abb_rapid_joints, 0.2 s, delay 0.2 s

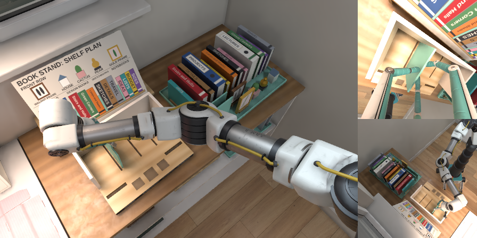R joints 60 34 -55 65 50 -106 152, 650 -416 153, -13 -23 -96, -64 -72 26, 26, tips 0 2 195, 24 15 199, -24 15 199. Torso joints 460. Base. Camera 318 -43 1007, 8 -51 -85, -99 -16 0
MoveAbsJ [60.1,33.8,-55.0,65.3,50.3,-105.8,152.4], vmax, fine, tool0;
g_MoveTo 25.8;
Set_thumb [0.0,1.8,195.4];
Set_index [24.1,14.5,199.5];
Set_middle [-23.7,14.9,199.1];
Set_torso [459.7];
Set_base [0.0,0.0,0.0];

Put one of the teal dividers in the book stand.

MoveAbsJ [60.3,33.2,-55.3,64.6,50.0,-105.8,152.6], vmax, fine, tool0;
g_MoveTo 24.1;
Set_thumb [0.0,14.2,189.8];
Set_index [18.7,3.7,196.7];
Set_middle [-21.3,4.2,196.9];
Set_base [0.1,-0.2,0.0];
